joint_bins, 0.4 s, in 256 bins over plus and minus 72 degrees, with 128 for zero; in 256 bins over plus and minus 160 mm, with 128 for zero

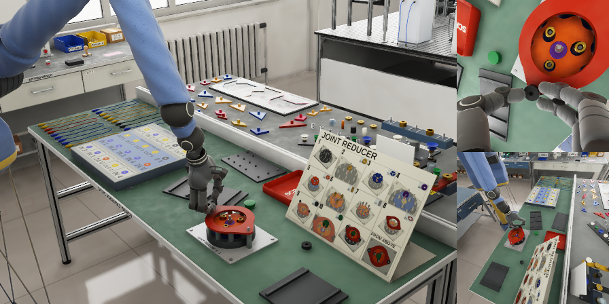R joints 4 130 -91 117 14 9 -79, 175 -865 80, 29 -6 -95, -94 15 -30, 20, tips 0 -24 159, 15 19 160, -15 18 160. Torso joints 692. Base. Camera -1157 -1422 905, 85 32 -41, 32 -94 -6

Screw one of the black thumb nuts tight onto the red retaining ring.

128 128 128 128 128 128 128 53 128 126 128 128 132 128 128 133 128 128 128 128 128
